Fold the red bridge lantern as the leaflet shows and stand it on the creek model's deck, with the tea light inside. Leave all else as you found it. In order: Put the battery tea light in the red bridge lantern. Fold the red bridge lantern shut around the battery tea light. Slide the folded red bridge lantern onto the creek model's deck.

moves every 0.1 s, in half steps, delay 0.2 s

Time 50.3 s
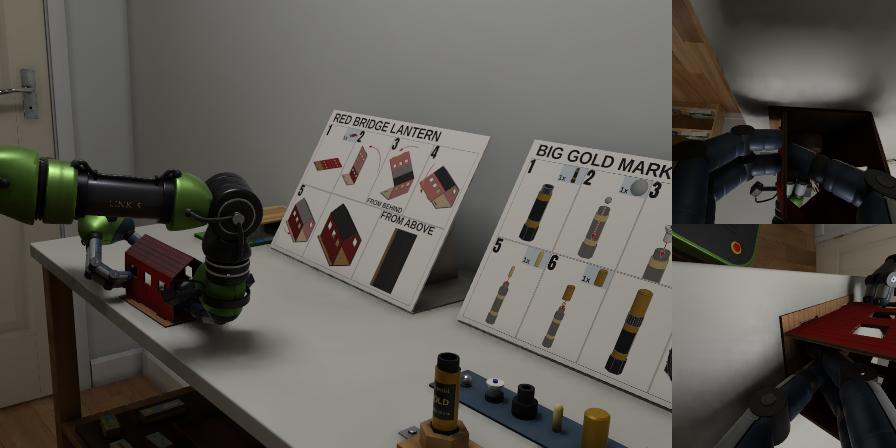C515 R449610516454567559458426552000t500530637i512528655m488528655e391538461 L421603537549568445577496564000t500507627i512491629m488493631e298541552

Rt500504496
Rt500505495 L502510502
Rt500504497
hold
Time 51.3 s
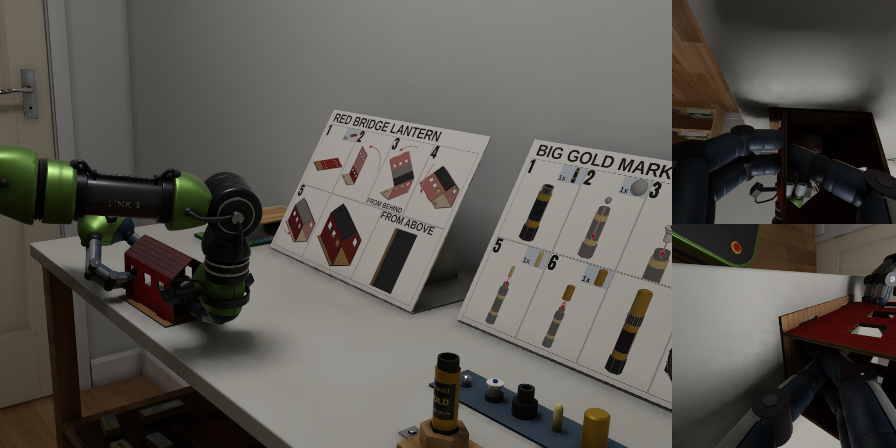C515 R449610516454567559458426552000t500530637i512528655m488528655e391538461 L421603537549568445577496564000t500507627i512491629m488492631e298541552

R528464462t500507494i500485497m500483496 L500500500500500502500
R541448448i500495499m500494499 L498486500496502502500
R551426439t500508492i500497499m500496500 L496462502492502502500
R554404435t500508492i500496500m500496500 L490432509486502503500
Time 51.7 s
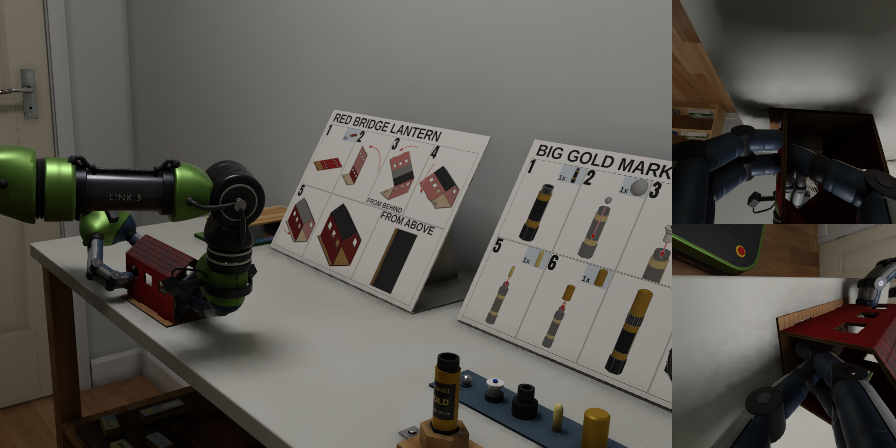C515 R452606512455569557457428554000t500526640i512520655m488519654e389539460 L422603537549568445577497564000t500507627i512492629m488492631e298541552

R551396439i500495500m500494500 L487416525482496503500t500489493i500511493m500511494
R541402450 L495416546480484501500
R528426464t500508493 L504432566484472501500
R515456479 L515458581490460501500m500511492
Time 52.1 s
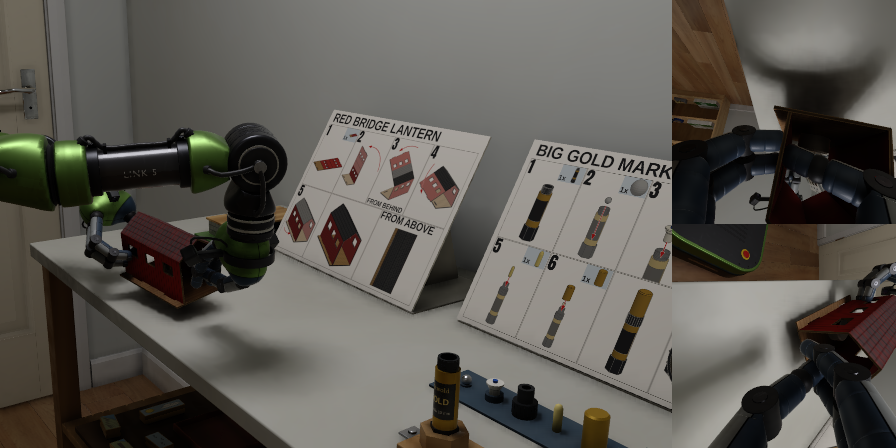C515 R459593503456570556457428555000t500526638i512524655m488522655e393537458 L421595539548565441577502564000t500506626i512492628m488492632e297540550

Ri500495499 L521480589496454500500
L525492593500452500500
L525498595502450500500
Rt500508494m500493498 L523498597502450500500
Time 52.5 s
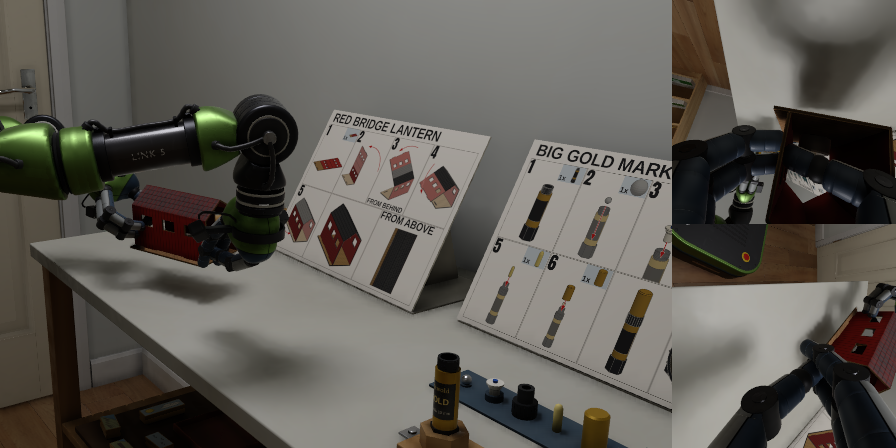C515 R463584498455570556457428555000t500526638i512523655m488522655e396536457 L424586553559561448561507579000t500506626i512492628m488492631e297540546

Ri500495500 L519498597502448498500
L516496601502448498500
Rm500494499 L512496605502448498500
Rt500508493 L510494608502448500500i500510495m500512492
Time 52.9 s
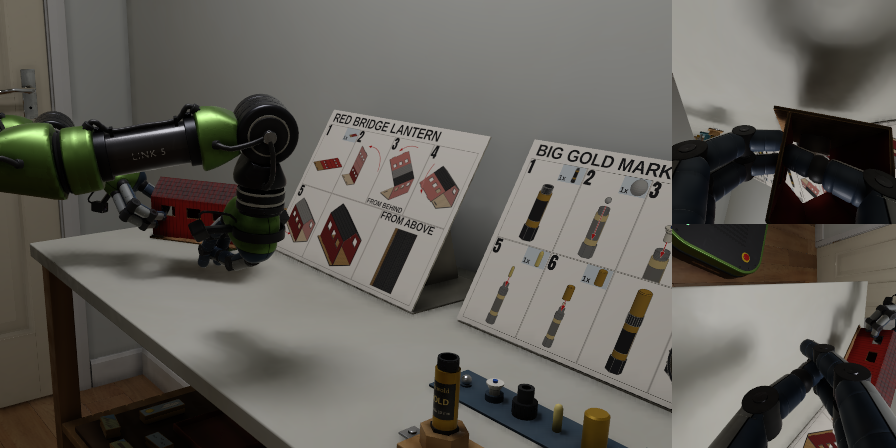C515 R463584498455569556457428554000t500526638i512524656m488522655e396536457 L428586568571562467537507593000t500506626i512492628m488492631e299541545

Rm500494500 L510494610502448500500
Rt500508492 L510492610502448500500
Rm500493500 L514494607502448500500
Ri500495499m500493500 L522496601502450500500
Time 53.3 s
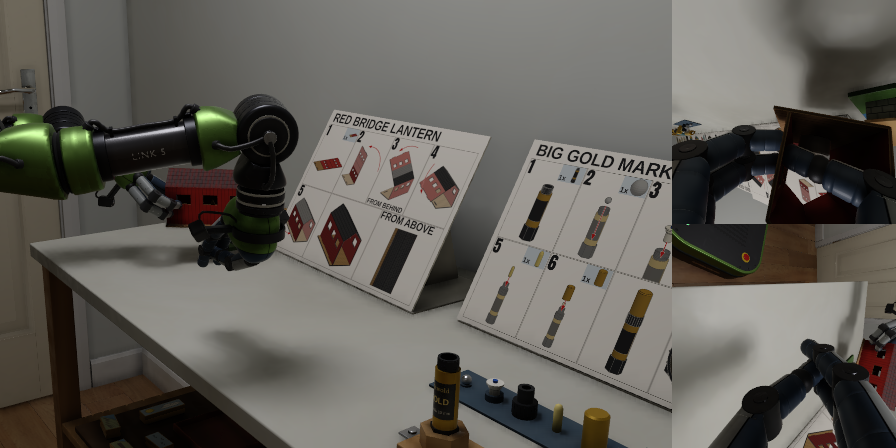C515 R463584498455569556457428554000t500526638i512524656m488522655e396536457 L431585586578561488510507599000t500506626i512492629m488492631e304542545

L533502590500450500500
Rt500509493m500494499 L547504582500450500500
Ri500495499 L560508571502448500500t500490494i500510494m500513491
L571510560502448500500
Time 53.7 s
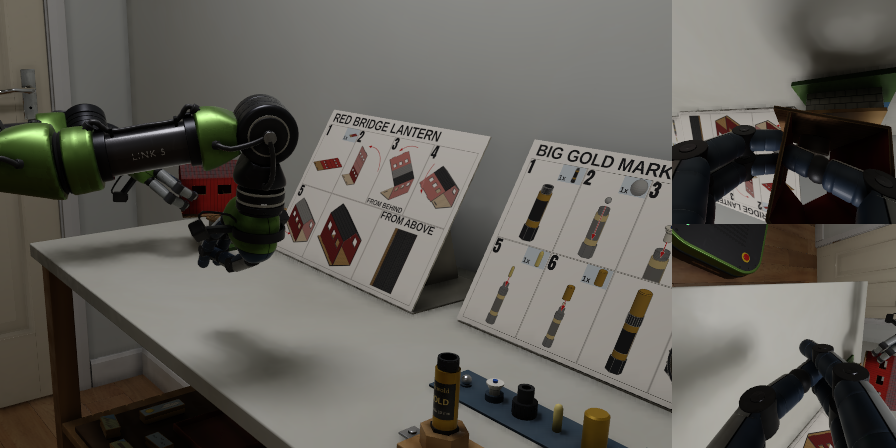C515 R463584498455569556457428554000t500525638i512523655m488522656e396536457 L434585601579561508485507599000t500506626i512492629m488492631e312544548

Rt500509493m500494498 L575512552502452500500
L569510546502456500500
R498498500t500509494 L554506539502464500500
L538502532500472500500
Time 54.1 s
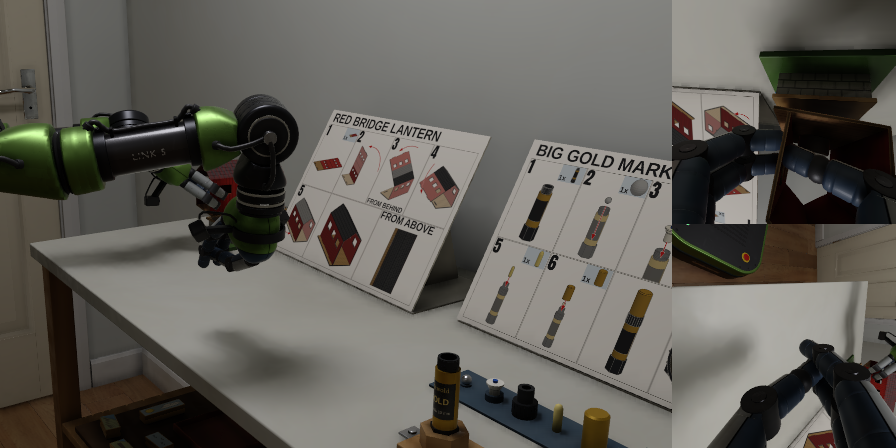C515 R463584498455570556457428555000t500526638i512523655m488522655e396536457 L447587613572561532455507589000t500506626i512492629m488492631e329546554

R498498500i500495500 L523500523500480500500
Rt500508493 L511500513
Rm500493500
Rt500507492 Li500510495m500513490
